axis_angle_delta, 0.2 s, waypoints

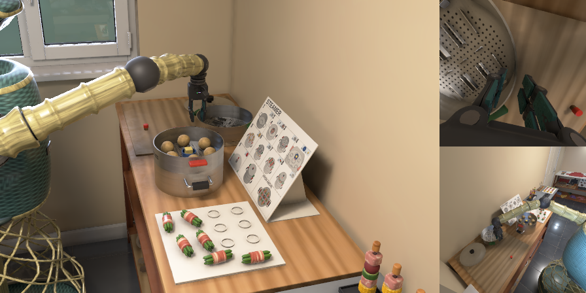R 737 399 87, -1 1 -100, -100 -9 1, 34. Base. Camera 598 -1535 927, 11 88 -45, 99 -11 3

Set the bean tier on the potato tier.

position: 0.0 -0.1 -2.0; rotation: -0.20 -0.96 -0.19 0.1
base: 0.0 0.0 0.0
